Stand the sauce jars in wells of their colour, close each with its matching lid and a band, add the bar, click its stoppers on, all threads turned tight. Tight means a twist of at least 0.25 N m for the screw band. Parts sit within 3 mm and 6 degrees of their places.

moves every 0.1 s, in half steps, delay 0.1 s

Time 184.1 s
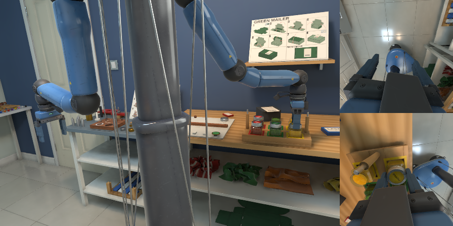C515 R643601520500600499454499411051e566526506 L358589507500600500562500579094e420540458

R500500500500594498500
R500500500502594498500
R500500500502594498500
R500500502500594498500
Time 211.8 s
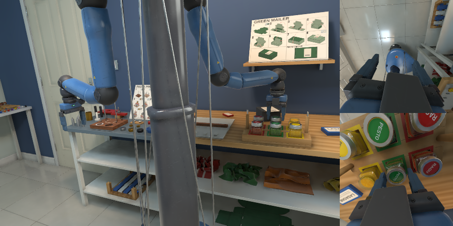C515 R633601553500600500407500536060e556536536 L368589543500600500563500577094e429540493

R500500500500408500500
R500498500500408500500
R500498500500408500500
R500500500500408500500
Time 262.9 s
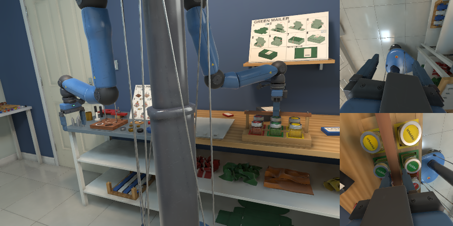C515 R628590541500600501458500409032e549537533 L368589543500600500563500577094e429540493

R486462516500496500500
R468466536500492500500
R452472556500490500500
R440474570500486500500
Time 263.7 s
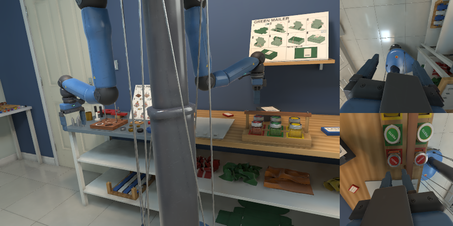C515 R609578564500600500472500404027e538539534 L368589543500600500563500577094e429540493

R433496578502484500500
R433498580500484502500
R431502581500484502500
R431504581502486502500
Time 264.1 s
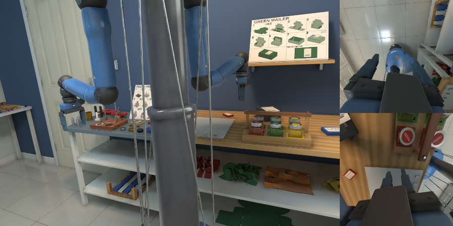C515 R593577581501600500484500401027e533539534 L368589543500600500563500577094e429540493

R433510580502486502500
R433516580502484500500
R433520580502484500500
R435526578500484502500
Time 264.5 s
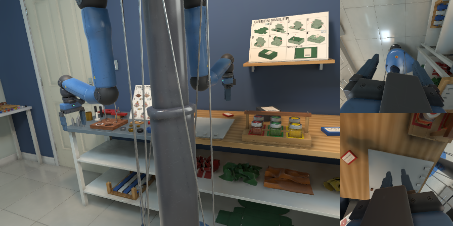C515 R578580599501600500496500400027e532539535 L368589543500600500563500577094e429540493

R436534576500484502500
R436538576502484500500
R438544576502484500500
R440548573502486502500
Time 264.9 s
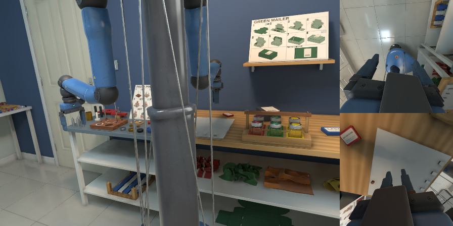C515 R562589618501600500510500400027e534539543 L368589543500600500563500577094e429540493

R440548571500486502500
R440548571500484500500
R440550573502484500500
R440550571502484502500
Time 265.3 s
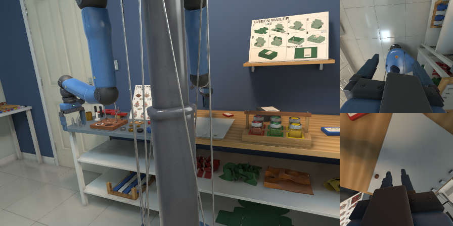C515 R550598631501600499520499402027e534537552 L368589543500600500563500577094e429540493

R440548570502486502500
R442546569502486500500
R453540560502488500500
R467528542500490502500
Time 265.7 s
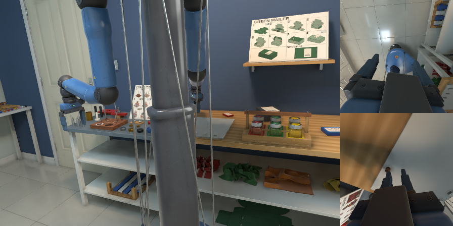C515 R536610648501600500531500405027e532531570 L368589543500600500563500577094e429540493

R481516524
R493504509
R498500502502500500500
R500500498
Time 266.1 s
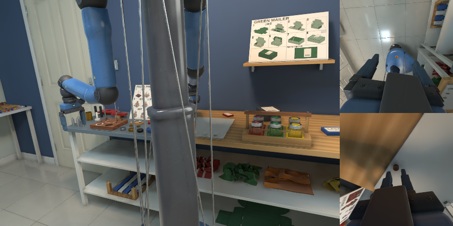C515 R534612651500600500534500406027e531528575 L368589543500600500563500577094e429540493

hold
hold
hold
hold
R504512502
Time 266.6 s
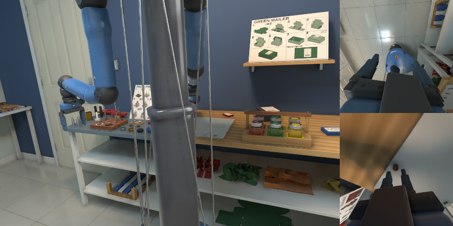C515 R533612651500600500534500406027e531528575 L368589543500600500563500577094e429540493

R508526503
R511530505
R511528505
R506516501
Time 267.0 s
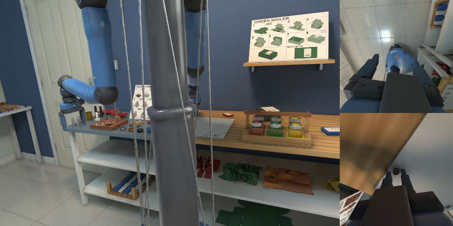C515 R535617651500600500534500406027e531526578 L368589543500600500563500577094e429540493

R502504500
hold
R500498500498500500484
hold
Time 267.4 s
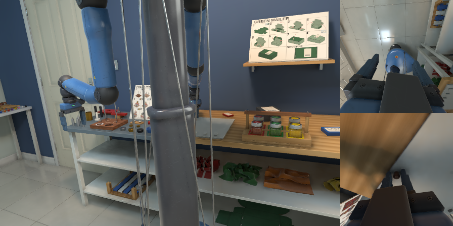C515 R536619652500600500534500406027e532526579 L368589543500600500563500577094e429540493

hold
hold
hold
hold
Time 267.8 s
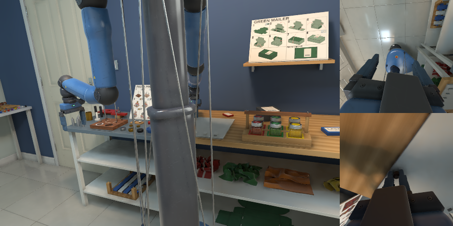C515 R536619652500600499534499406017e532525580 L368589543500600500563500577094e429540493

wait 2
R502484498
R507470491
R521466473
R537466457
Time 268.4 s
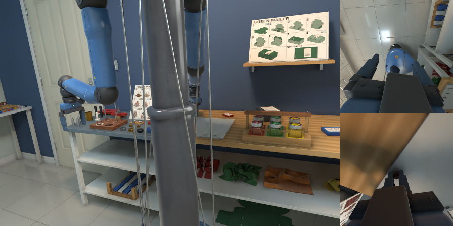C515 R536615651500600500534500406017e532527577 L368589543500600500563500577094e429540493

R550468444
R557468435500498500500
R558468431
R560468430
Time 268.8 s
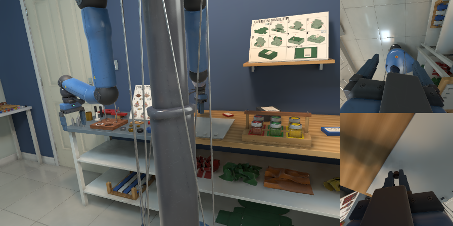C515 R547608639500600500534500406017e534534562 L368589543500600500563500577094e429540493

R561470432
R559470433
R555470435
R552474442
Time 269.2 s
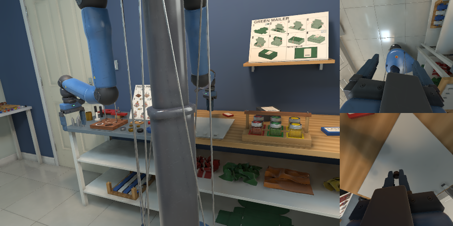C515 R560601624500600500534500406017e535538548 L368589543500600500563500577094e429540493

R539480455
R525486471
R513494486
hold
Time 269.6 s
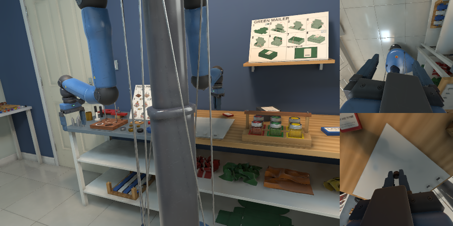C515 R568596614500600500535500406017e535539542 L368588543500600500563500577094e429540493

hold
hold
B499500500
B492504500
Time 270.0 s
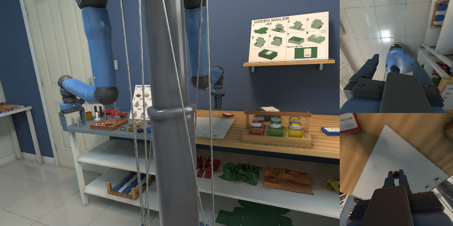C515 R569596614500600500534500406017e534539542 L368589543500600500563500577094e429540493

B480510500
B469515500
B464517500
B468515501
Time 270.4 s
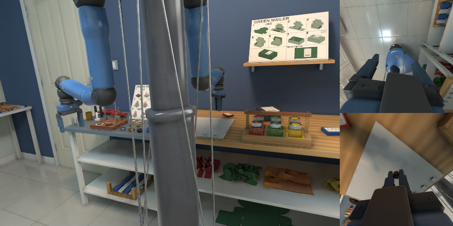C515 R568597601500600499534499406017e533539529 L367589531500600500563500577094e428540480

B479510501
hold
hold
hold
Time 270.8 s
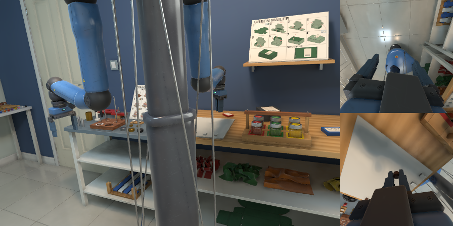C515 R566595593500600501535500406017e532539522 L366588523500600501563499578094e428540474

hold
hold
hold
hold
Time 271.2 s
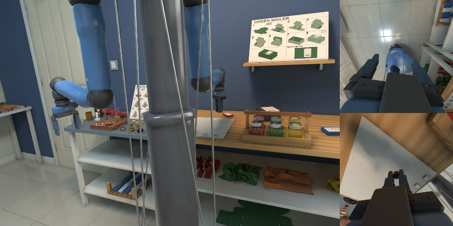C515 R567597596500600499535499406017e533539524 L366589526500600500563500578094e427540475

hold
hold
hold
R511496491 B500500500
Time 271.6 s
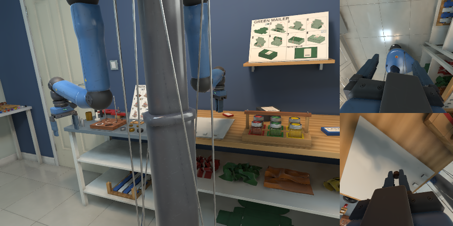C515 R567596595500600500535500406017e532539523 L366589524500600500563500578094e427540474

R525484469
R540474449
R551468438
R553470437
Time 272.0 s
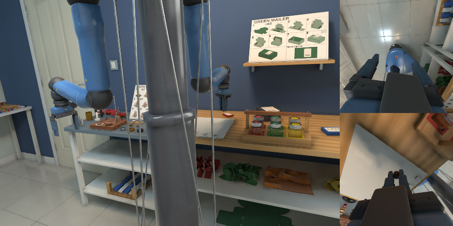C515 R573592587500600500535500406017e532539520 L366589524500600500563500578094e427540474

R552474446
R543480457
R534484464
R537478455
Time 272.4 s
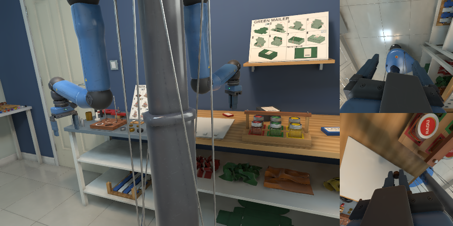C515 R584587576500600500535500406017e531539516 L366589524500600500563500578094e427540474

R548472444
R555470437498502500500
R553470439
R539478457
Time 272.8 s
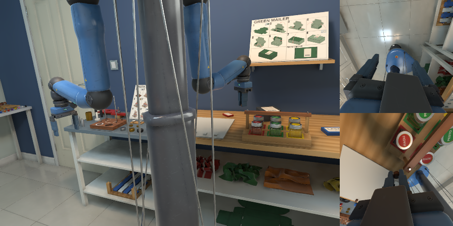C515 R594581563500600500534500406017e532539516 L366589524500600500563500578094e427540474

R525488475
R513494486
R507496493
R504496496
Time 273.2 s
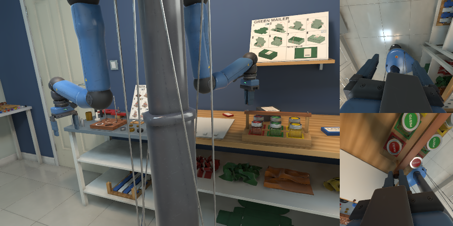C515 R600578558500600499534499406017e535539516 L366589524500600500563500578094e427540474

hold
R500500500
hold
hold
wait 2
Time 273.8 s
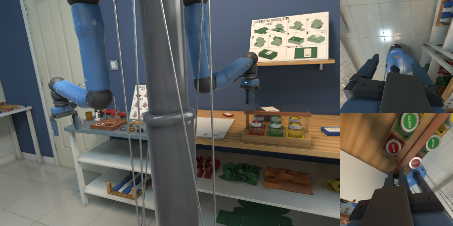C515 R600578558500600499534499406017e535539516 L366589524500600500563500578094e427540474

R498502498
R496506498
R496508496
R496508496
R496506496
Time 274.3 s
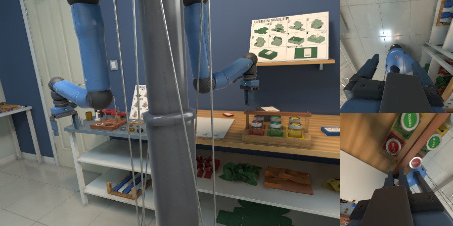C515 R599579557500600499534499406017e534539516 L366589524500600500563500578094e427540474

R494506497
R494508497502500498500
R496508496
R496508496
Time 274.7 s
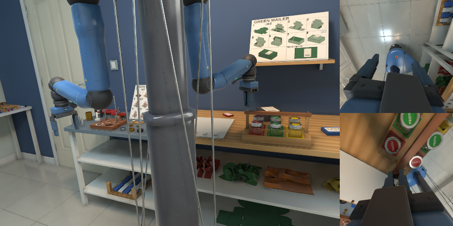C515 R598581557501600500534499406017e532539515 L366589524500600500563500578094e427540474

R496508498
R496508498
R498508498
R498510498
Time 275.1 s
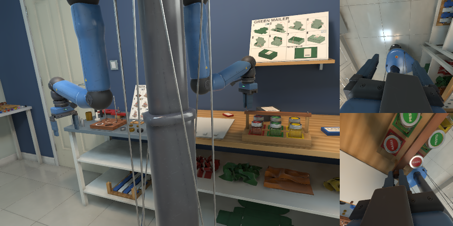C515 R597583556501600500534500406017e530540514 L366589524500600500563500578094e427540474

R498510498
R500510500
R500510500
R500506500
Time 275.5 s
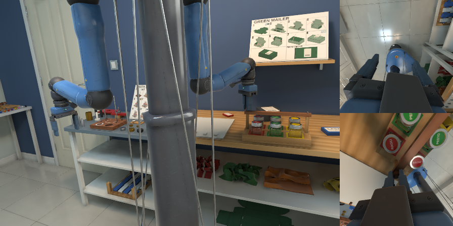C515 R597585556501600500534499406017e530540513 L366589524500600500563500578094e427540474

hold
hold
R500502500500500500510
hold
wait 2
